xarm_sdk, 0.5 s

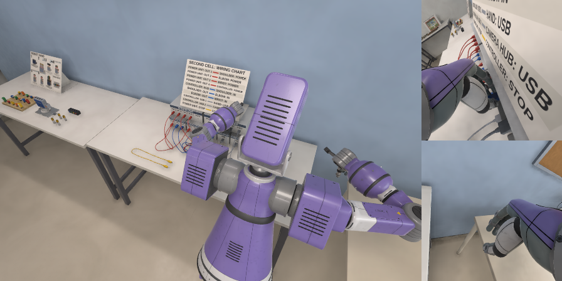R 465 -307 193, 7 6 -100, 78 -62 2, 25, tips 15 27 124, 24 67 125, 7 66 125, -10 41 66. L 610 384 126, 11 -1 -99, 1 -100 1, 9, tips 13 -35 124, 24 -59 124, 5 -59 125, -10 -43 56. Base. Camera -437 -95 1113, 64 34 -69, 45 -89 -3
right.set_servo_cartesian([465.5, -306.6, 192.9, 178.8, -5.3, 51.7])
right.set_gripper_position(222)
right.move_thumb(14.9, 26.6, 124.2)
right.move_index(23.5, 66.8, 125.5)
right.move_middle(6.6, 66.4, 125.0)
right.move_ring(-9.9, 40.5, 65.8)
left.set_servo_cartesian([609.9, 384.5, 125.7, 179.6, -6.5, 0.5])
left.set_gripper_position(78)
left.move_thumb(13.0, -35.2, 123.8)
left.move_index(24.2, -58.9, 124.5)
left.move_middle(4.8, -59.2, 124.6)
left.move_ring(-9.9, -43.4, 55.9)
base.move(0.0, 0.0, 0.0)

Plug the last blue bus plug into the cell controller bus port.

right.set_servo_cartesian([466.7, -306.7, 192.2, 178.8, -5.3, 51.7])
right.set_gripper_position(227)
right.move_thumb(15.1, 26.1, 124.2)
right.move_index(23.6, 66.3, 125.5)
left.set_servo_cartesian([619.6, 378.2, 127.0, 179.5, -7.0, 0.2])
left.set_gripper_position(0)
left.move_thumb(19.8, -65.4, 109.6)
left.move_index(21.5, -44.4, 118.5)
left.move_middle(5.1, -42.5, 115.9)
base.move(0.2, 0.0, 0.0)
